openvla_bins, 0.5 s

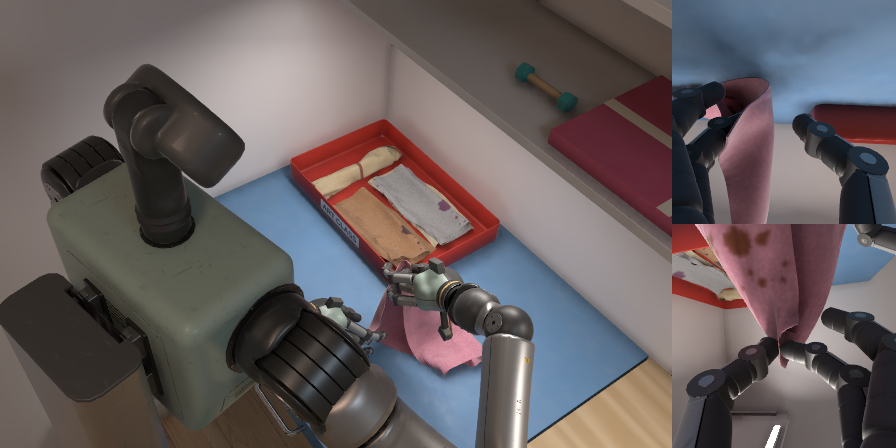R 141 91 1467, -39 -22 89, -90 31 -31, 0, tips 0 -13 146, 23 38 147, 0 5 142, -23 38 147. L 47 204 1583, 65 16 74, -51 -64 58, 31, tips 0 16 145, 23 -54 147, 0 -32 147, -23 -54 147. Base. Camera 1349, 1 -69 -73

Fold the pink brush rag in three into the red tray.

128 128 128 128 128 128 0 128 128 128 128 128 128 128 128 128 128 128 128 128 128 128 128 128 128 18 128 122 127 128 141 128 128 139 126 128 140 129 128 128 128
